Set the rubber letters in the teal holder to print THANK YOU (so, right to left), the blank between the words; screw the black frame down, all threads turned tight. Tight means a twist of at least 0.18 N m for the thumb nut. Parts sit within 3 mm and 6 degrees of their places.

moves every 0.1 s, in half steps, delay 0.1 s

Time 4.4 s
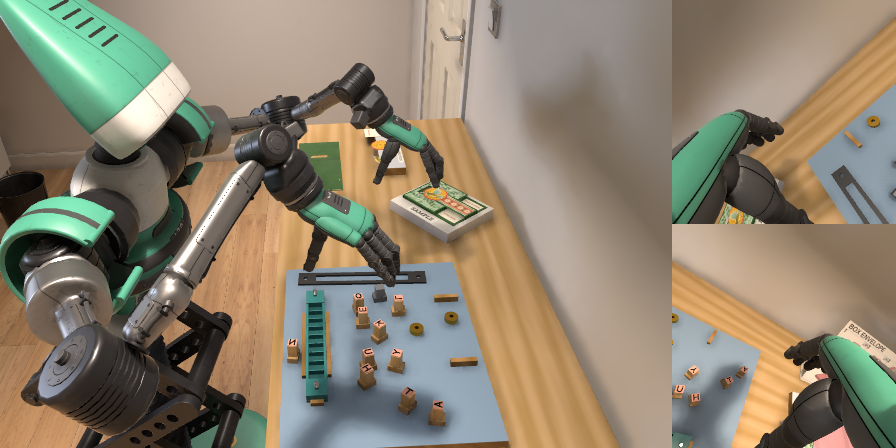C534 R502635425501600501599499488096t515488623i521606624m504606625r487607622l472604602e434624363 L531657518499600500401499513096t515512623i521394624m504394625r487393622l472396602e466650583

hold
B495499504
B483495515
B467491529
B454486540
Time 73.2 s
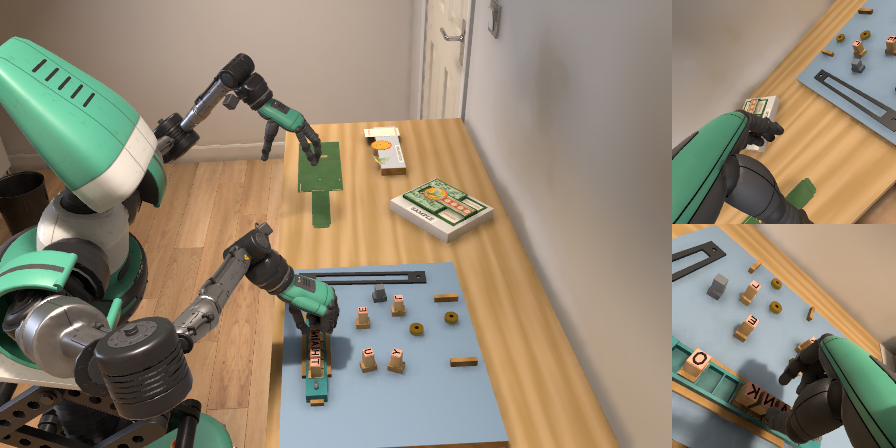C534 R488697459502600498600498504016t515525624i515568626m507544571r490540565l478539558e439634377 L469665560500600500402500522096t515512623i521394624m504394625r487393622l472396602e394670604

R590496461501474503500m499500502e489512483
R587516461502476501500
R570524469502482501500m500500501
R542532480500488500500m500500501
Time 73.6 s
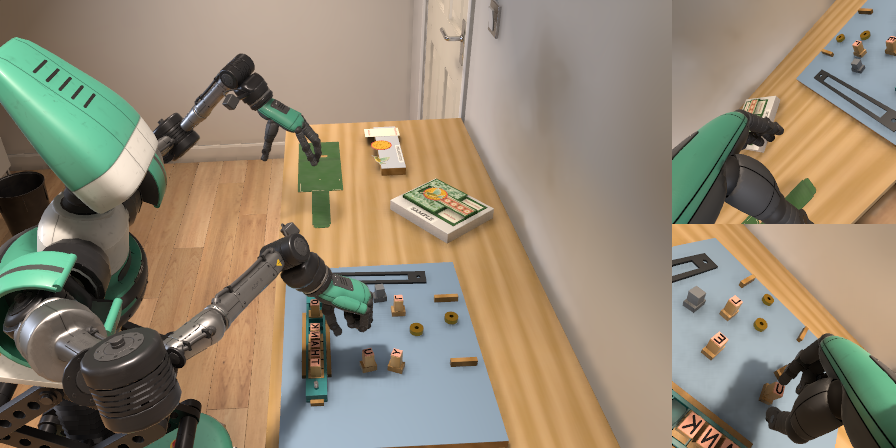C534 R504694452500600499598500520016t515525624i515568626m506543573r490540566l478539559e437636374 L469665560500600500402500522096t515512623i521394624m504394625r487393622l472396602e394670604

R521530490
R505518496501498498500
hold
hold
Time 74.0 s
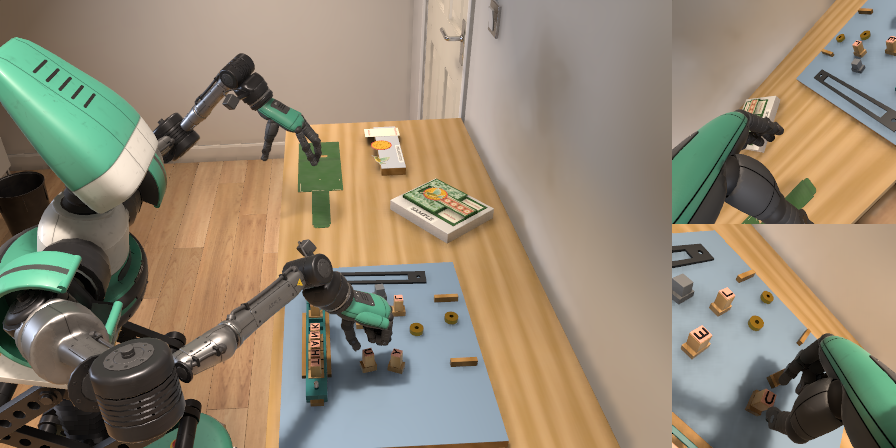C534 R510699450500600499597500525016t515525624i515568626m506543574r490540566l478539559e438640373 L469665560500600500402500522096t515512623i521394624m504394625r487393622l472396602e394670605

hold
R502518501500498500500
R502536501500494500500
R500542500
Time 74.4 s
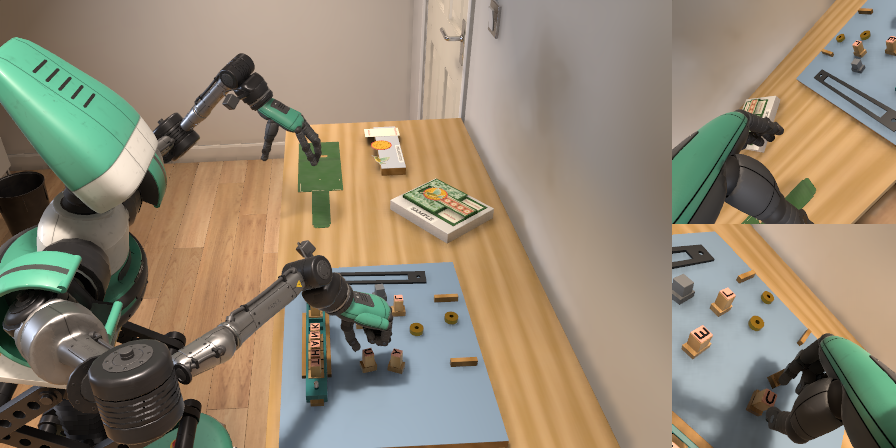C534 R510700450500600500597500525016t515525624i515568626m506543574r490540566l478539559e438640373 L469665560500600500402500522096t515512623i521394624m504394625r487393622l472396602e394670604

R498532499
R500516500
hold
R500500500
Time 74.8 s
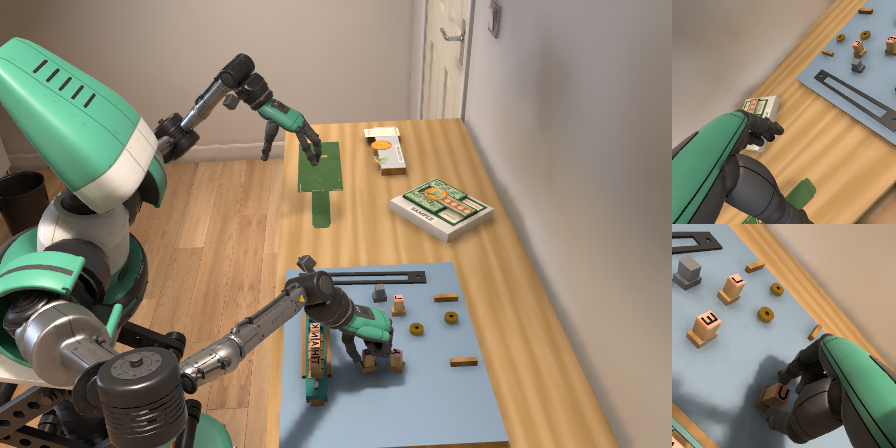C534 R510707450500600500596500528016t515525624i515568626m506543574r490540566l478539559e439643373 L469665560500600500402500522096t515512623i521394624m504394625r487393622l472396602e394670605

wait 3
Rt500502500i500496499
Rt500505500i500493500
hold
Rt500504500i500495500
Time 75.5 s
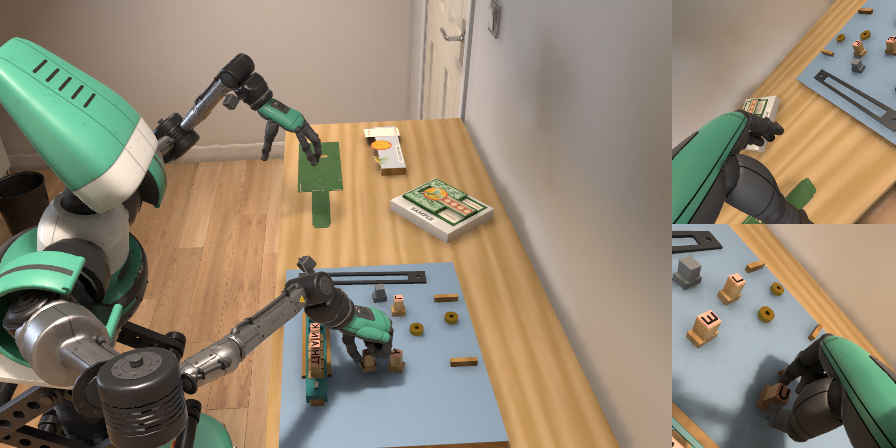C534 R510707450500600500596500528011t515528624i515564626m506543574r490540566l478539559e439643373 L469665560500600500402500522096t515512623i521394624m504394625r487393622l472396602e394670605

Rt500504500i501493500
Rt500504500
Rt501502500i501497499
Rt501506498i501493497m500500498r500500499l501500499
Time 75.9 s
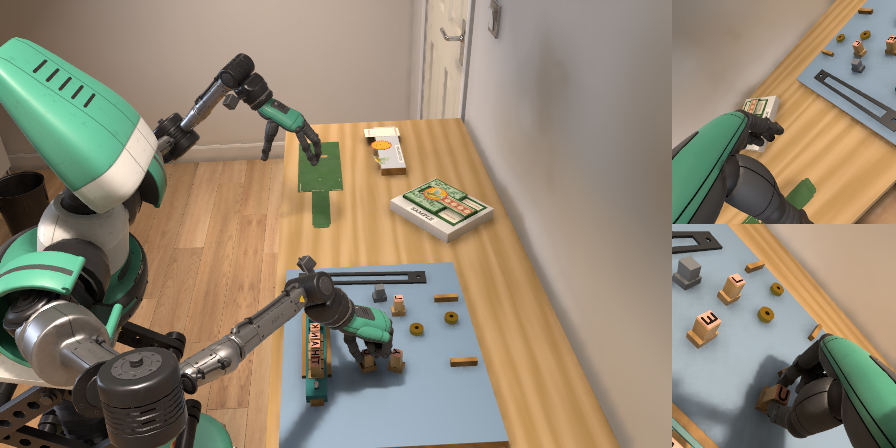C534 R510707450500600500596500528007t515530625i516560626m506543574r490540566l478539559e439643373 L469665560500600500402500522096t515512623i521394624m504394625r487393622l472396602e394670605

R498496503t501510497i501490496m500500497r500500497l501500497
R491480513500502500500m500500497
R481462528500506500500t501512497i502490497m500500497r500500497e506476513
R464454555500510500500m500500497r500500497l501500498e515466529
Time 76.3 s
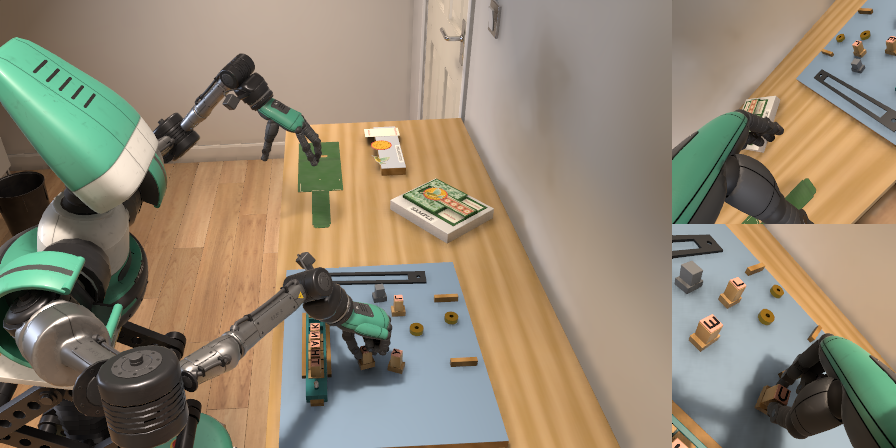C534 R508704452500600500597500526006t515531624i516559625m506544571r490540563l479539556e439641374 L469665560500600500402500522096t515512623i521394624m504394625r487393622l472396602e394670604

R448458580500514500500t501511497m500500497l501501498e525462545
R439462594500516500500m500500497r500500497l500500498e532462557
R439464594499516502500m500500497l500500498e535462571
R446466587499516502500m500500497r500501497l500500498e532466571
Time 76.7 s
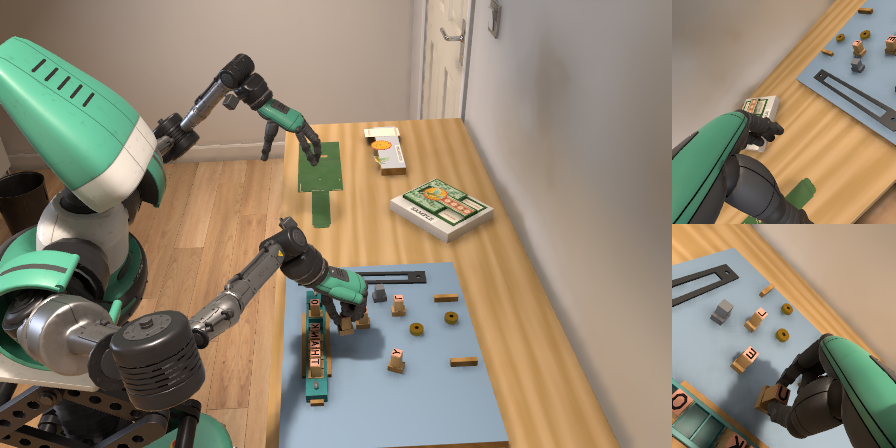C534 R497696469500600500599500515005t515531624i516560626m506544567r490540560l479540554e445633385 L469665560500600500402500522096t515512623i521394624m504394625r487393622l472396602e394670604

R450476577500514500500e527472568
R456484567500512500500m500500497r500501498l500501498e522478565
R461492560502510501500e518482560
R466500552501508503500
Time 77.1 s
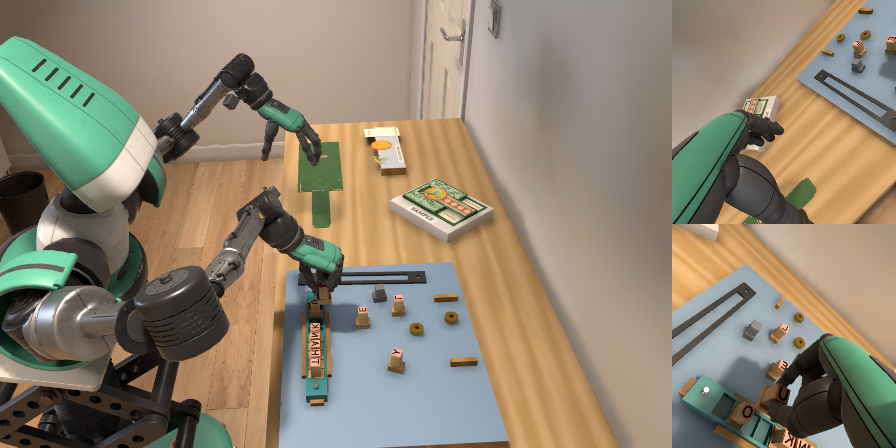C534 R489692482501600499600499507005t515531624i516560626m506544564r490541557l479540552e449629395 L469665560500600500402500522096t515512623i521394624m504394625r487393622l472396602e394670604

R474502540500508500500m500501499r500501499l500501499
R483504522
R495502508500502500500
R500500500t502510497r499501499
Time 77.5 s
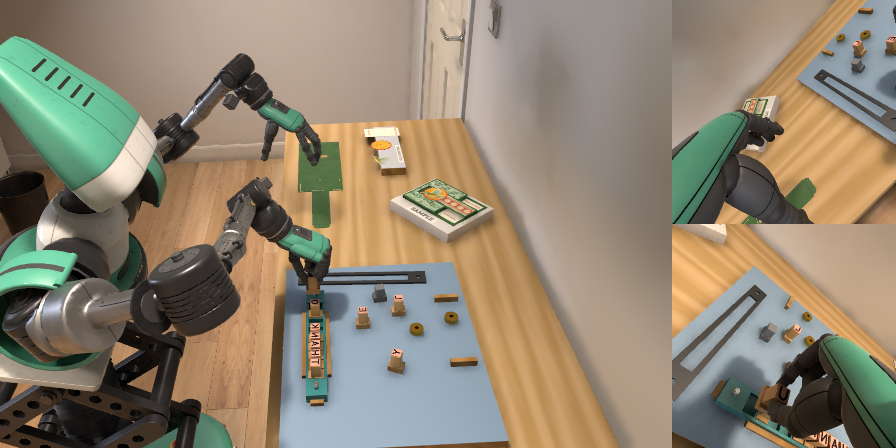C534 R484693489500600499600500503006t515531624i516560626m506545563r490542556l478542551e451628404 L469665560500600500402500522096t515512623i521394624m504394625r487393622l472396602e394670604

hold
hold
R503502499498502499500
R504508498497504498500
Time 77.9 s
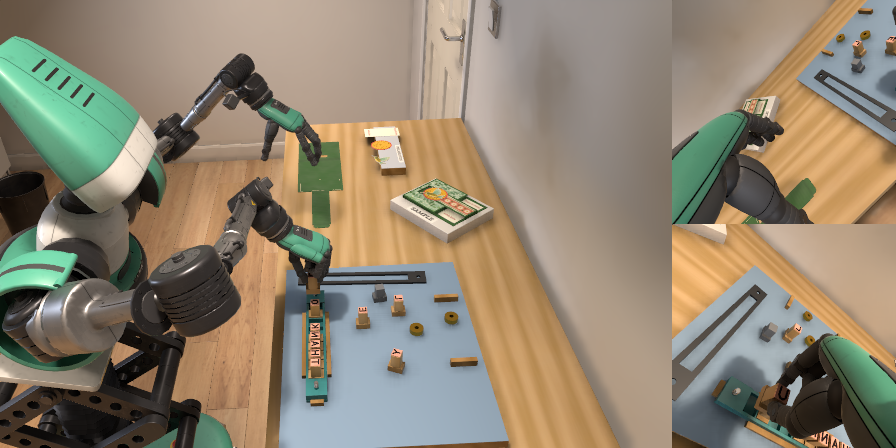C534 R484693489500600499600500503006t516531624i516560626m506545563r490543556l478542551e451628404 L469665560500600500402500522096t515512623i521394624m504394625r487393622l472396602e394670604

R504522498
R501534498498502499500
R498542499
R498538499
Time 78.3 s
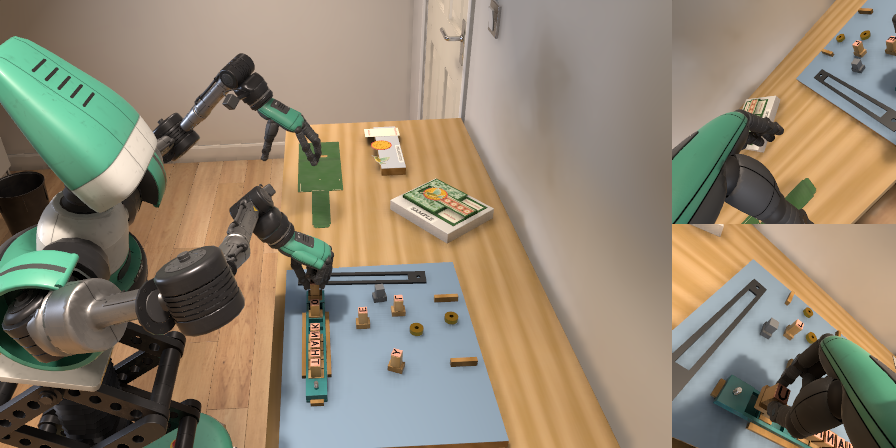C534 R485699488501600498600499501006t516531624i516560626m506545563r490543556l478542551e453630406 L469665560500600500402500522096t515512623i521394624m504394625r487393622l472396602e394670604

R500524500
hold
hold
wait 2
R499502502498498499500
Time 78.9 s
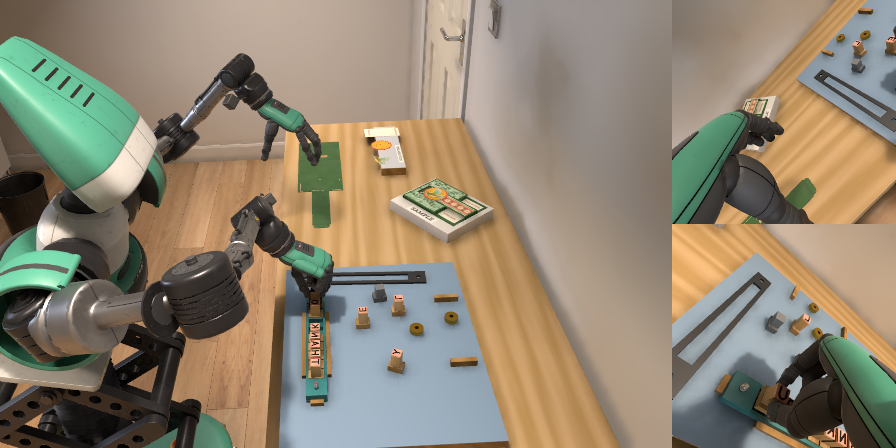C534 R485702488501600498600499501006t516531624i516560626m506545563r490543556l478542551e454632406 L469665560500600500402500522096t515512623i521394624m504394625r487393622l472396602e394670604

R497504501e499496504
R497508501499498497500e499496504
R500508500
R500510500500500500500
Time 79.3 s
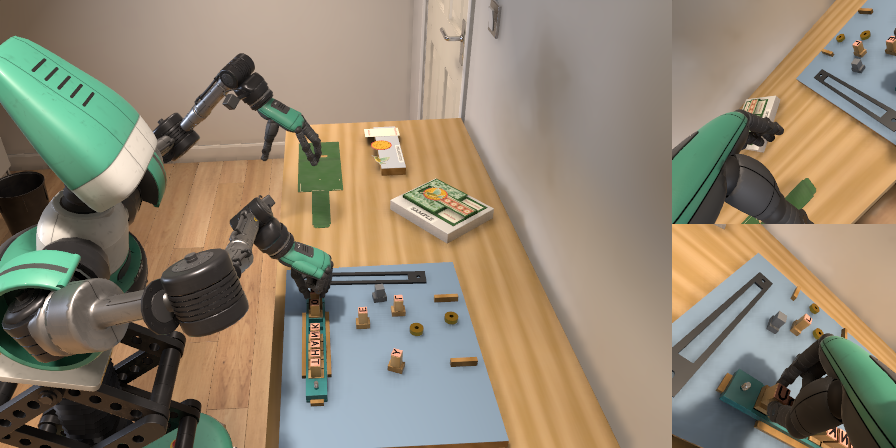C534 R485703489503600497600497502006t516531624i516560626m506545563r490543556l478542551e453631407 L469665560500600500402500522096t515512623i521394624m504394625r487393622l472396602e394670604

R500508500
R500508500
R500508500
R498508499
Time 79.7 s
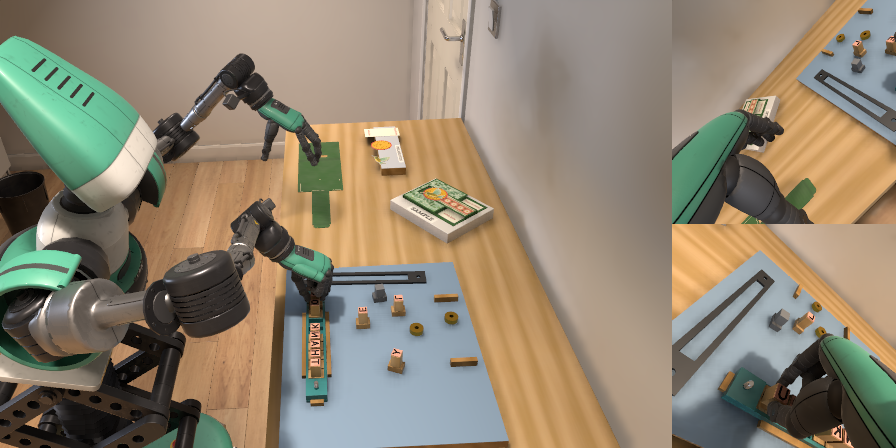C534 R485705489502600497600498502006t516531624i516560626m506545563r490543556l478542551e454632408 L469665560500600500402500522096t515512623i521394624m504394625r487393622l472396602e394670604

R498506499
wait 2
R500502500t500505499i500494499
Rt500499500i500499500
Ri500501500
Rt500499500i500502500
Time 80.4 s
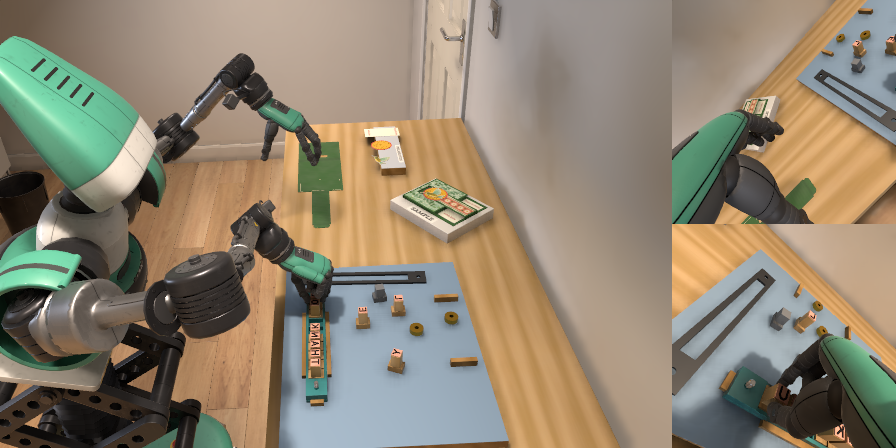C534 R485706489502600497600498502008t515530624i516560626m506545563r490543556l478542551e454633408 L469665560500600500402500522096t515512623i521394624m504394625r487393622l472396602e394670604

Rt500498500i500502500
Rt500497500i500503500
Rt500494500i499507499m500498503r500500503l500499503
Rt500497500m500498505r500499503
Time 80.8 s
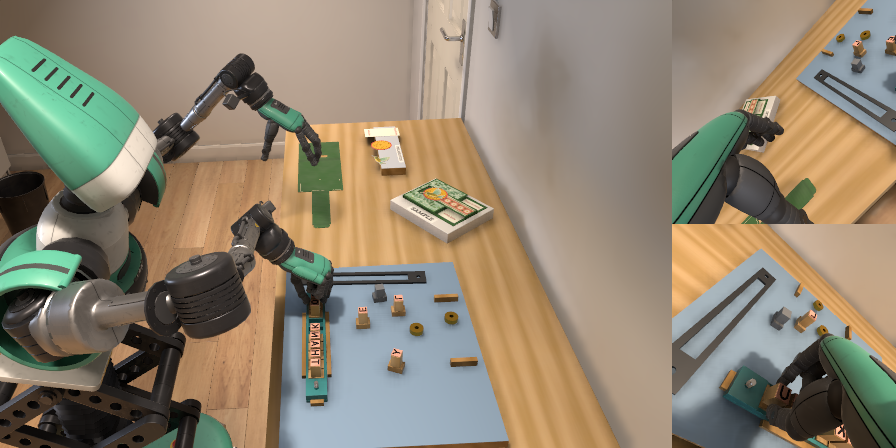C534 R485706489502600497600498502013t515527624i516564626m506544564r490542556l478541551e454633408 L469665560500600500402500522096t515512623i521394624m504394625r487393622l472396602e394670604

Rm500499507r500498507l501498506
Ri500501500r500499504l501499503
R500488500m500500503
R500468500m500500502r500500502l500500502
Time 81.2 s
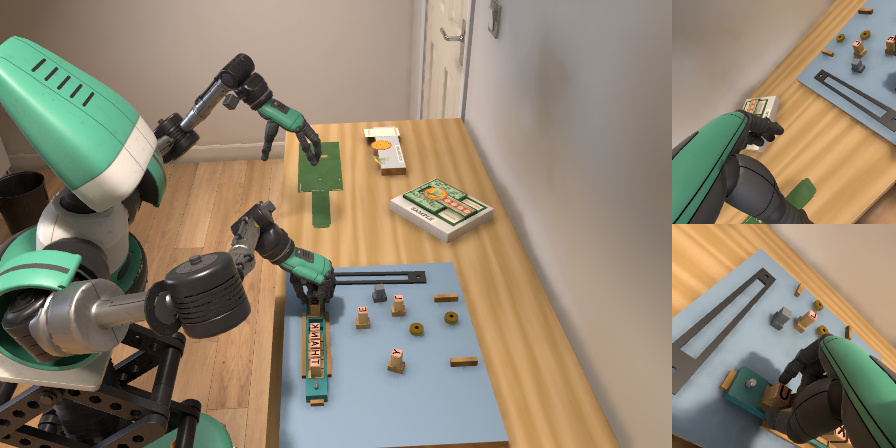C534 R485706489502600497600498502016t515525624i515569625m506543570r490541562l478540556e454633408 L469665560500600500402500522096t515512623i521394624m504394625r487393622l472396602e394670604

R509444504500498500500m500500502
R526428508500496500500m500500502r500500502e487472494
R552438512502494501500m500500502r500500502l501500502e492480505
R580468521502492501500m500500502
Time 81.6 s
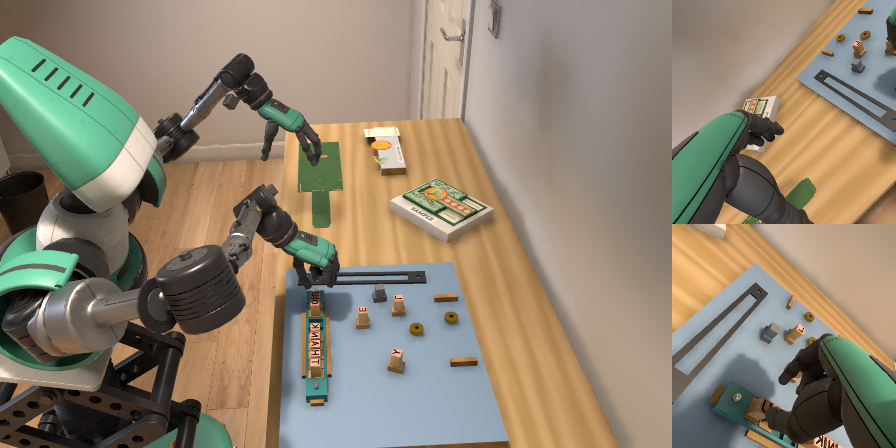C534 R490694490502600497600498504016t515525624i515569625m506543572r490541564l478539558e452628407 L469665560500600500402500522096t515512623i521394624m504394625r487393622l472396602e394670604

R596494525502488501500m500501502
R602508526502488501500r500499501
R596512525503488499500e517530533
R583518523503490499500e514528533
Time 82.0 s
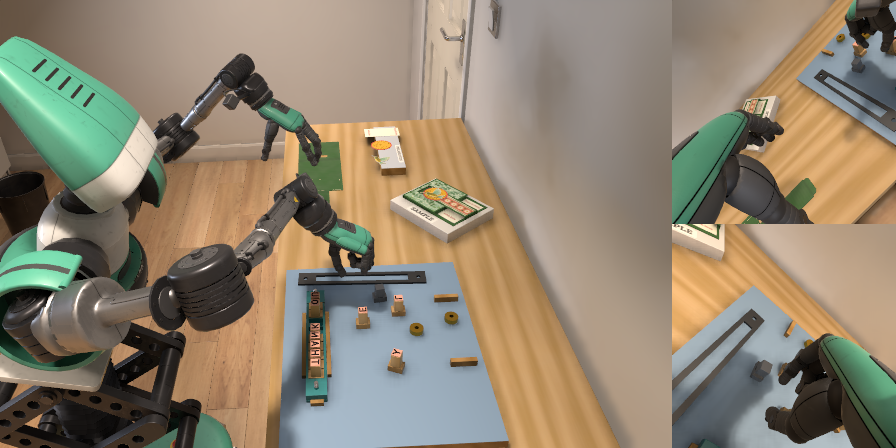C534 R507693495500600498599500511016t515525624i515569625m507543574r490540566l479539559e455632411 L469665560500600500402500522096t515512623i521394624m504394625r487393622l472396602e394670604

R561526516503492499500e512524529
R537530510e510524521
R517528504501498498500
hold
